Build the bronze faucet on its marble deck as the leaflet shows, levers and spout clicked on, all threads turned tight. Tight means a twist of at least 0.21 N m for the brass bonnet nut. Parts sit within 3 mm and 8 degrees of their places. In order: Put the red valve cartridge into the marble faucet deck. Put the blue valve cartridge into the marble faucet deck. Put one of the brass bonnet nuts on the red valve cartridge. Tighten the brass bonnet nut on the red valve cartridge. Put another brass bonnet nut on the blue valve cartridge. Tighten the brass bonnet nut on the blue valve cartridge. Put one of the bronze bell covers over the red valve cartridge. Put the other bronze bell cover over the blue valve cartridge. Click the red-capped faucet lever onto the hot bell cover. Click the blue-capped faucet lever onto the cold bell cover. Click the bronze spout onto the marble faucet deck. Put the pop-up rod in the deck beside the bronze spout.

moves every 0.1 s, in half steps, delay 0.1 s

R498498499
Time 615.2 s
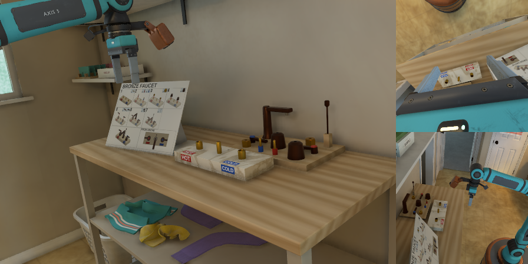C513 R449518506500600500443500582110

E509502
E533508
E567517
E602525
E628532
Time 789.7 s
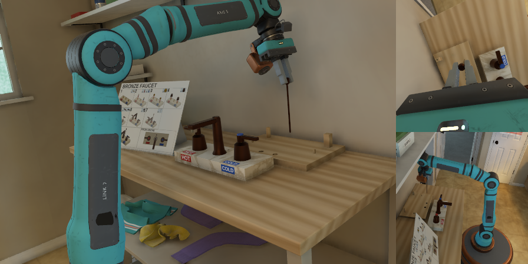C513 R566532511516594470411500453014

R383500519501594503500
R386500529502594502500
R387504538500592502500
R391506548500592502500
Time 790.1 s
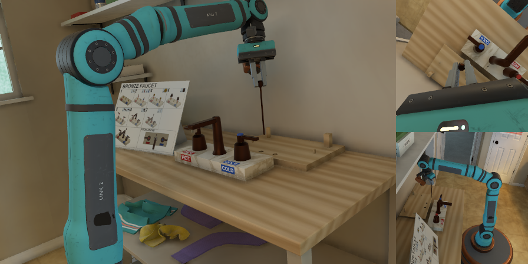C513 R545532514498594466400500508014

R398514557500592502500
R405520562503590501500
R421534560503578501500
R438546554501564502500
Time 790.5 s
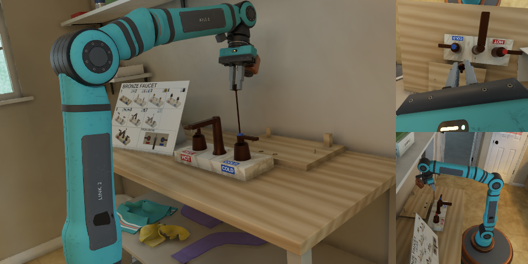C513 R528535523481594472419501558014

R463550537501540501500
R483544519501520501500
R493526505
hold
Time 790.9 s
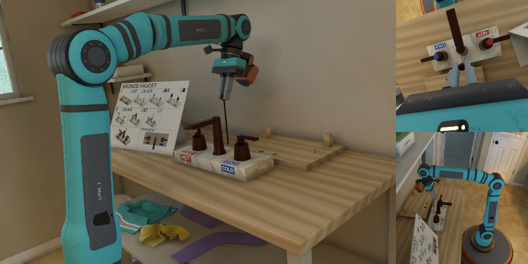C513 R520543530473594479439500579014

R498502499
hold
hold
hold
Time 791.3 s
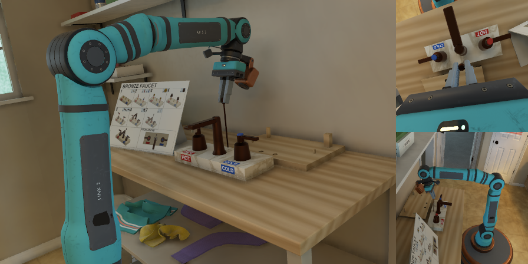C513 R519545530473594480439500580014

R500496497
hold
R501496496
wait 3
R498498499500502500500
R498502499501502498500
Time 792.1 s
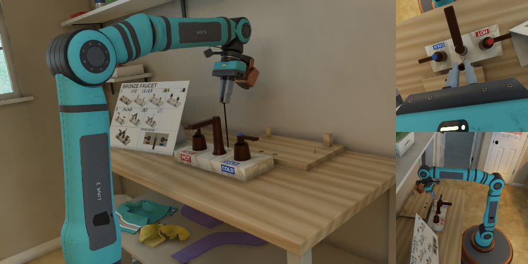C513 R520544530473594480439500580014

R498506499
R497508498
R498510499
R500510497
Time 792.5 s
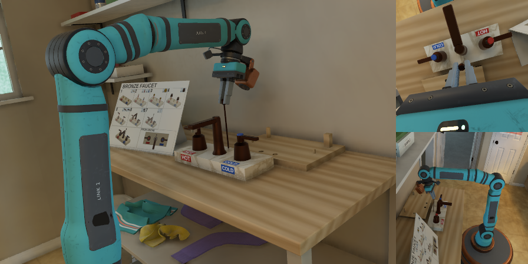C513 R520546530473594480440500580014

R500510497
R500510497
hold
hold
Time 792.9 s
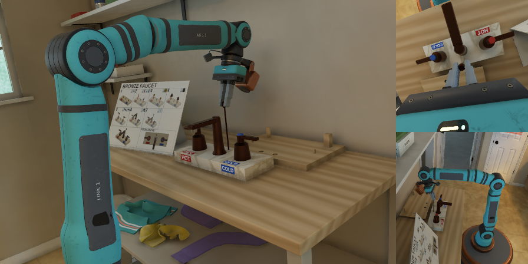C513 R520548530473594480440500580014

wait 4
R497498500
hold
hold
hold
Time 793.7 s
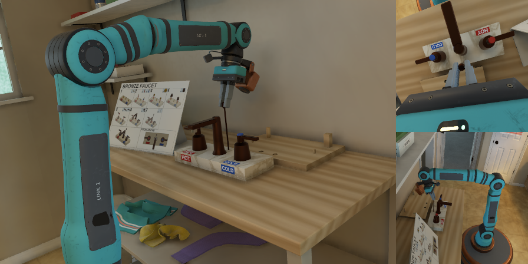C513 R520548530473594480440500580014

hold
R498504496
R498510496
R496516495
R495518496
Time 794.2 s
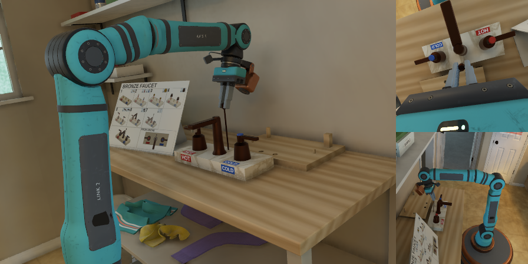C513 R519549530473594480440500580014

R494518495
R494516495
R496514495
R498514496
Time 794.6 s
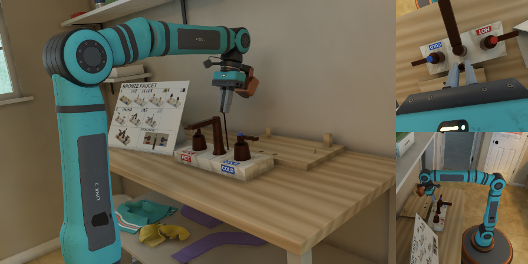C513 R519553530474595481440500580014

hold
hold
hold
R498500499499500502516
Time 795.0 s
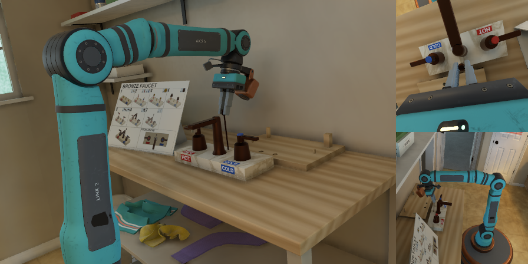C513 R519554529474594481440500580014

hold
R498500499
hold
hold
hold
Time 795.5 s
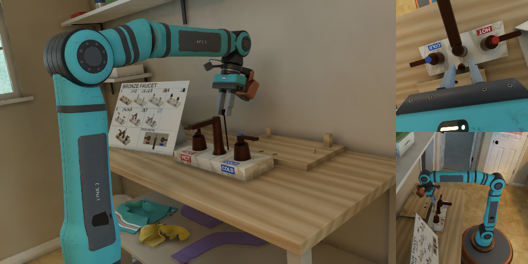C513 R519555529473594480440500580030

R506484505
R513470510
R513460510
R509458504
R512460507
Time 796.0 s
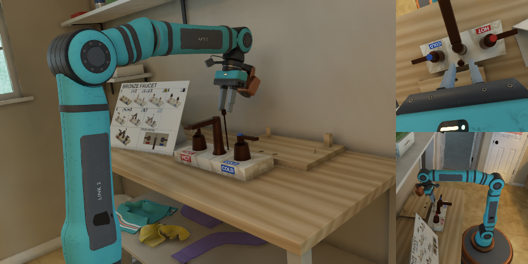C513 R520551531473594480440500580030

R520464513
R526472519
R522478517
hold
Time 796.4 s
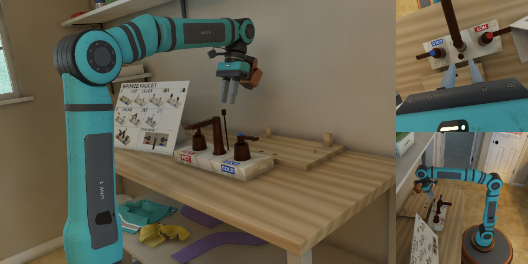C513 R524545534473594480440500580030

R504492501
hold
hold
hold
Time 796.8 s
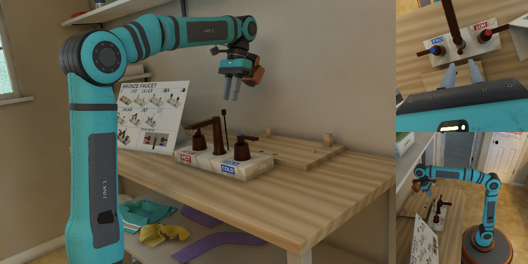C513 R525543534473594480440500580030

hold
hold
hold
hold
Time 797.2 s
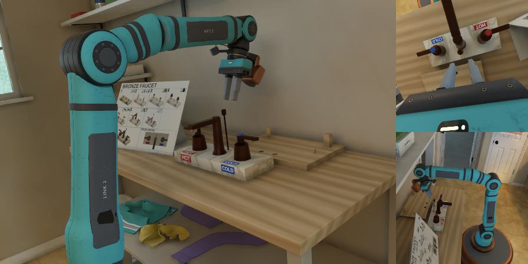C513 R525543534473594480440500580030

hold
hold
hold
hold
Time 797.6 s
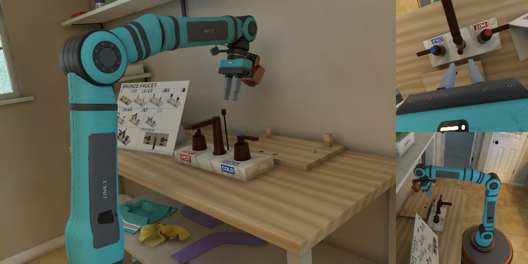C513 R525543534473594480440500580030

done
